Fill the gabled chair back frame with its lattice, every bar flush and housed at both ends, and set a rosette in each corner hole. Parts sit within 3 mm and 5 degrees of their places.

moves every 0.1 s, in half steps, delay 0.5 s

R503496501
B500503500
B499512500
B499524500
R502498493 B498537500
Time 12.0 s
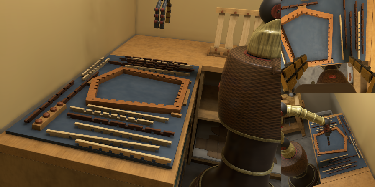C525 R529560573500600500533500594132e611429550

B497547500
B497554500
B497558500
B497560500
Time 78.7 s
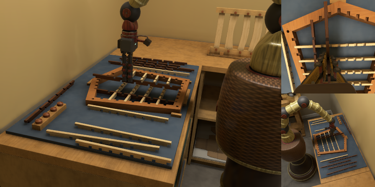C525 R493610537500600498526502597009e556460516

hold
hold
R506504498488500502500
R507510496478502503500
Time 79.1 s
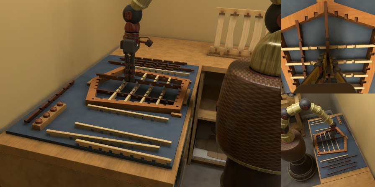C525 R494613543500600499526501597009e556462519

R506514498480502504500
R503512501
R500506500
R497502499
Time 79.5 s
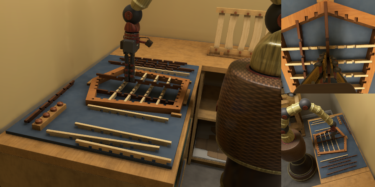C525 R494613543500600497526502597009e556462519

R497504499
R496504501
R499502503
R501502502
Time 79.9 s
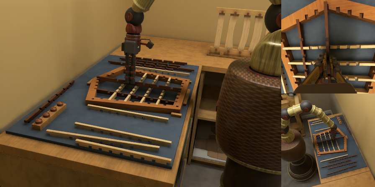C525 R495616543498599489527511596009e555464523

R500504500
R502504499
R504502499
R506502498
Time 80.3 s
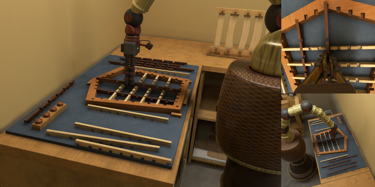C525 R494617542498599489527511596009e554465523

R508502499
R510502499
R509502501
R506502505
R506502506
R504502507
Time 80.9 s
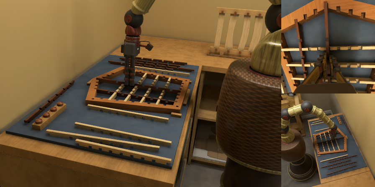C525 R494618543498599489527511596009e554466523

R504502505504500499500
R503500503508500498500
R503502501511500496500
R502504499513500496500
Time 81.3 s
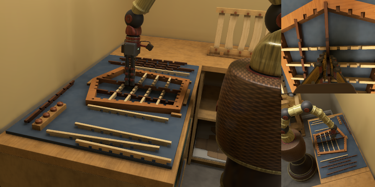C525 R494618543498599489527511596009e554466524

R502506499512500498500
R501504497508500499500
hold
R502500499502500499500
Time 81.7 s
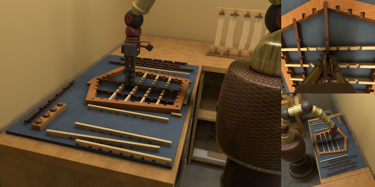C525 R494619543499600492527508596009e553466523

hold
hold
R502500499500500500510
hold
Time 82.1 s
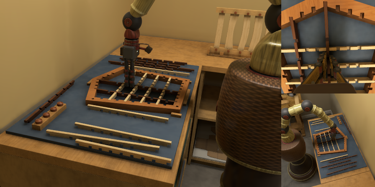C525 R494620543501600499527501596009e552466520

hold
hold
hold
hold
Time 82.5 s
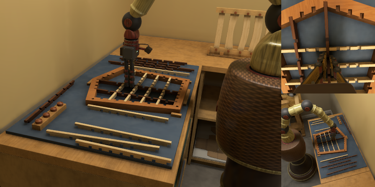C525 R494620543501600500527500596009e552466520

R504492501
R504482501
R504470505
R506452519
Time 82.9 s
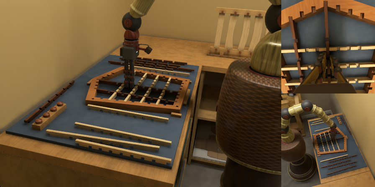C525 R494621543501600500527500596018e552467520

R511442541
R516452577
R522474608
R528494628
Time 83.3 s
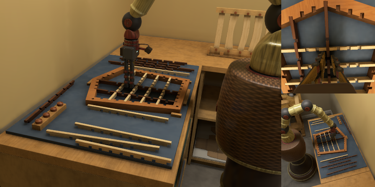C525 R494619543501600500527500596019e553465519

R526498634
R526496636
R528496636
R530496635503498501500
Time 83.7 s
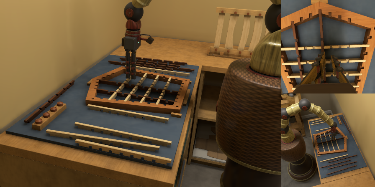C525 R496610553501600500527500596019e558461525

R528498636
R527502630
R523504619
R519504586
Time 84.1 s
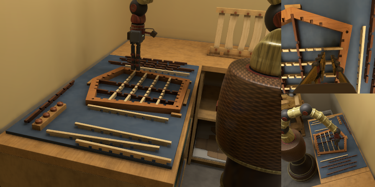C525 R502610580501600499527501596019e561465540

R511500555
R505498523
hold
hold
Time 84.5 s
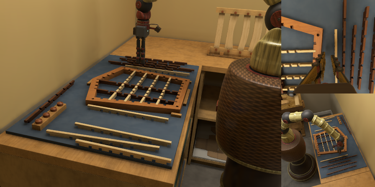C525 R507610607500600498526502597019e564473553

hold
hold
R501496497
R501496496
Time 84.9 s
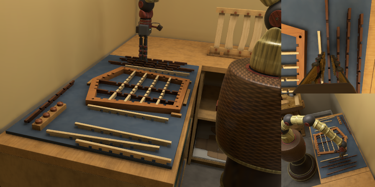C525 R509611618500600499526501597019e565476557

hold
hold
hold
R501506497
R501518497
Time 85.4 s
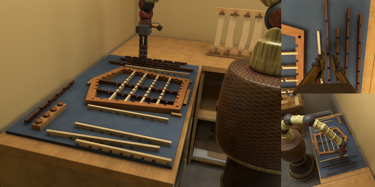C525 R509611617500600499526500597019e565476557

R501526497
R501526497
R501524497
R501524497500500500500
R501522497
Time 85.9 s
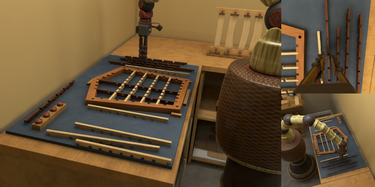C525 R509612617500600500526500597019e564477558

R503522497
R501512497
hold
hold
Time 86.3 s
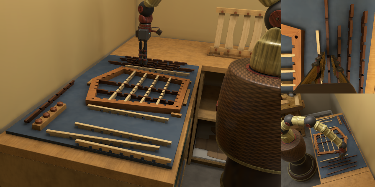C525 R509618617500600499526501597019e563480559

hold
hold
R501496497500500500481
hold
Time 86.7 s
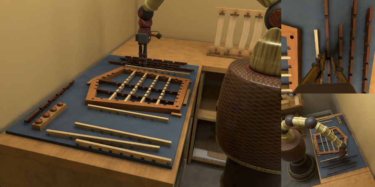C525 R509623617501600499526501597019e562483560

hold
hold
hold
hold
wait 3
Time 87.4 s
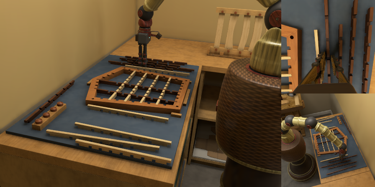C525 R509622617501600499526501597018e562483560

hold
R501490497
R501478497
R503456495
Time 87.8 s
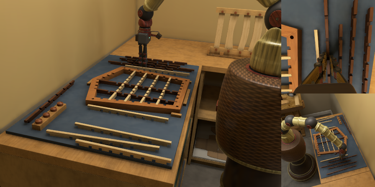C525 R509622617501600499526501597009e562483560

R503436489
R499434465
R497448432
R496472396
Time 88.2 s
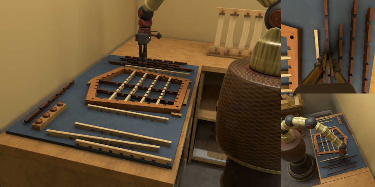C525 R509622617501600499526501597009e563482559

R497486371
R496494356
R497496352
R495498353
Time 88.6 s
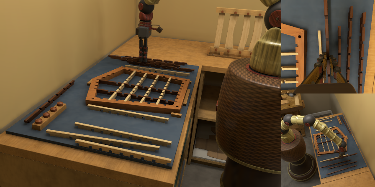C525 R509611613500600499526501597009e565472553

R496496354
R495496353
R497496352
R497498352
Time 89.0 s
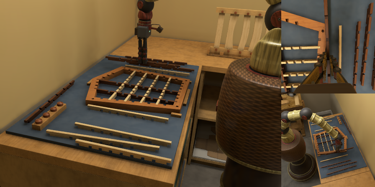C525 R508609587501600500526500597009e565463539

R496500354
R496506367
R498514387
R500518420
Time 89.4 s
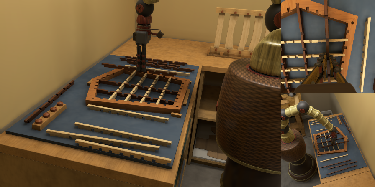C525 R507609558501600500526499597009e564457523

R499516458
R500510485
hold
hold
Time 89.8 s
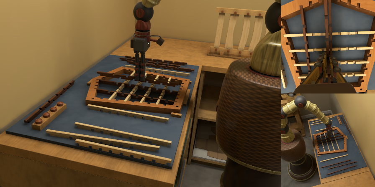C525 R505610530501600501526499597009e562455510

hold
hold
hold
hold
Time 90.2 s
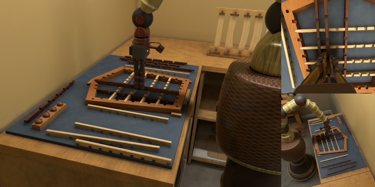C525 R505613522501600500526500597009e561456508

R501498504
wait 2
R503496501
hold
R504496501498500501500
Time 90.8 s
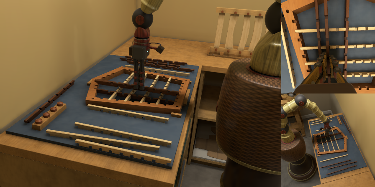C525 R505613522501600499526500597009e560456508

R506502500489500504500
R506508500479502507500
R505512503483502505500
R503512503
R500508500498500501500
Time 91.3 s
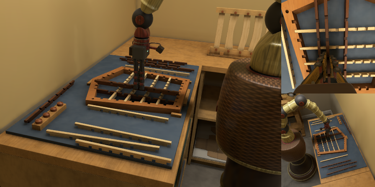C525 R505613522501600499526501597009e560456508

R497502499
R497504499
R496504501
R499504503
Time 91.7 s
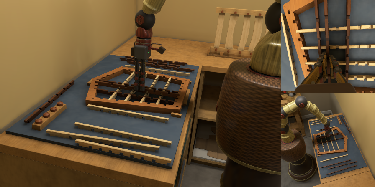C525 R506616522498599489527511596009e560458512

R499502503
R501504502
R501504502
R504502501
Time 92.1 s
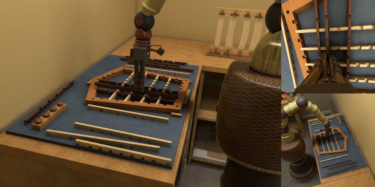C525 R505617522498599489527511596009e559459512

R506502500
R508502499
R510502499
R509502501
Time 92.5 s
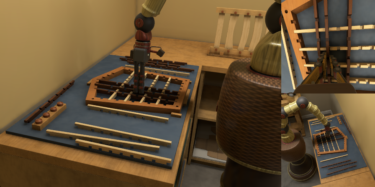C525 R505618522498599489527511596009e559460513

R506502505
R504502507
R505502509
R504502507504500499500
R504502505508500498500
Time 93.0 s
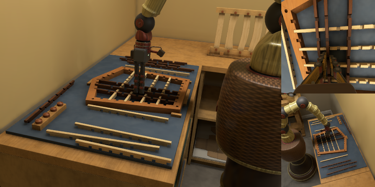C525 R505618522498599489527511596009e559459513

R503502503511500496500
R503506501514500498500
R502506499512500498500
R502506499510500499500
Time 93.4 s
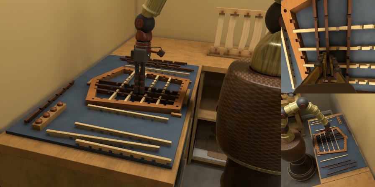C525 R505619523498599489526511596009e559460513

hold
hold
hold
R503496501
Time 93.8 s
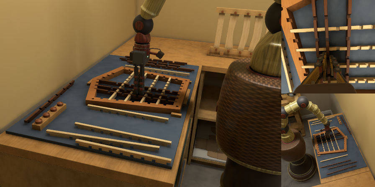C525 R505620522500600497527503596009e557460510

hold
hold
hold
R503498501500500500510
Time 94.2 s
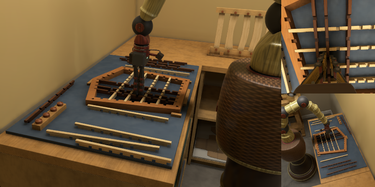C525 R505620522500600499527500596009e556460509

hold
hold
hold
hold
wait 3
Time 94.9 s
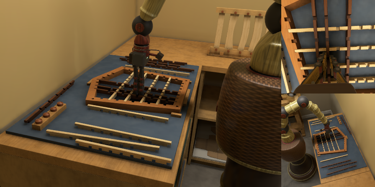C525 R505620522501600500527500596009e556460509

hold
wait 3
R503492501
R503480501
R496466499500496500500
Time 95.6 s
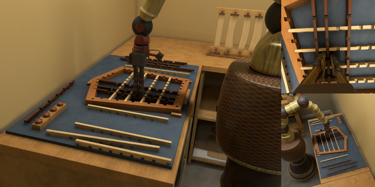C525 R505620522501600500527500596019e556460509

R479448494500488500500
R453446484500474500500
R414458473500454500500
R386480465500440500500
R368492462500432500500
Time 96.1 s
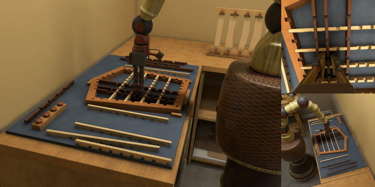C525 R505618522500600500527500596019e558458508

R363496459498430501500
R363496458499428503500
R365496459499428503500
R365494459499428503500
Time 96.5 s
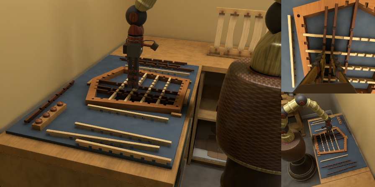C525 R493610519501600500504500600019e554459505

R365496459499428503500
R363498459499428504500
R372500461499432504500
R389498466499440503500
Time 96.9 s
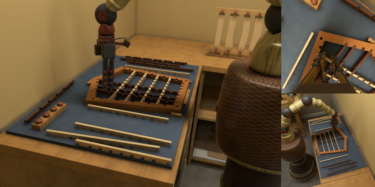C525 R465610510502600500456501590019e540471500

R407500471499450503500
R424500478499460504500
R443502485499468504500
R465500490499480503500
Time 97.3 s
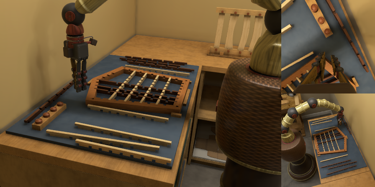C525 R437610502502600500418501557019e526490496

R486498496499490503500
R500496500
hold
hold
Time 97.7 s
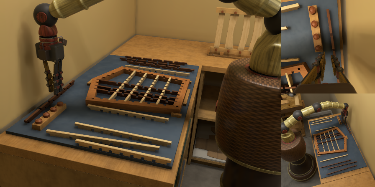C525 R418611496502600500404502527019e518511493

hold
hold
R507498502
R511496501
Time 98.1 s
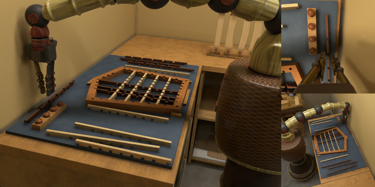C525 R414611495501600500402501520019e517514493

hold
hold
hold
hold
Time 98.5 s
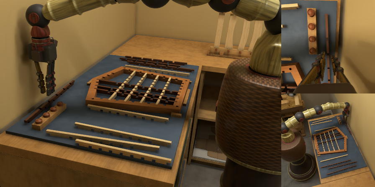C525 R414611495501600500402501520019e517515493

R505508503
R505518503
R505526503
R503524501
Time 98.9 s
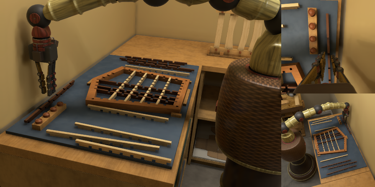C525 R415611495501600500402501520019e517513493

R504524501
R504524501
R506524500
R506520500
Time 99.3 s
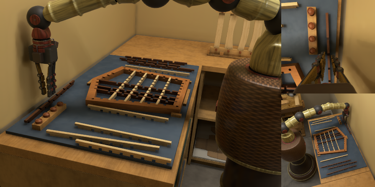C525 R415614496501600500402501520019e516516493

R506510500
hold
hold
hold
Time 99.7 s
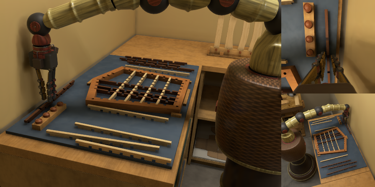C525 R414620496501600500402501520019e516521493

hold
R507496502500500500481
hold
hold
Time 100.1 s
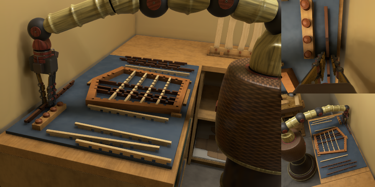C525 R414622496501600500402501520019e516522493

hold
hold
hold
hold
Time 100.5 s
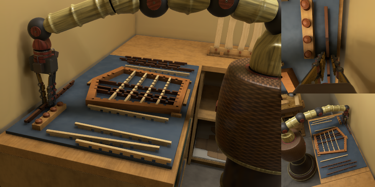C525 R414622496501600500402501520019e516523493

hold
hold
hold
R506488500
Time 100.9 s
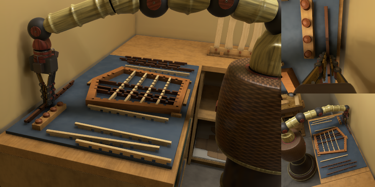C525 R414622496501600500402501520010e516523493

R506476500
R509456501501502502500
R516436505500504500500
R531432513500514500500
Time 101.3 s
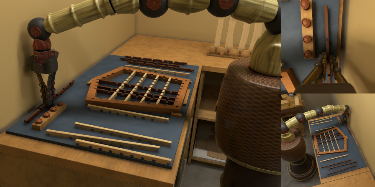C525 R414622496501600500402501520009e516523493

R555446527500530500500
R580470540500544500500
R598484551499556498500
R610492557499564498500
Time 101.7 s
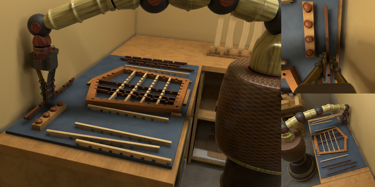C525 R415616496500600500402500522009e517515493

R617496559499570498500
R621494562499572498500
R621496562499572498500
R621496562501570496500
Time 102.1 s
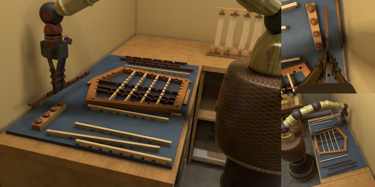C525 R429609503499600500412500548009e525493497

R620498561501570496500
R620498561499570498500
R621498562499572498500
R616500560499568498500
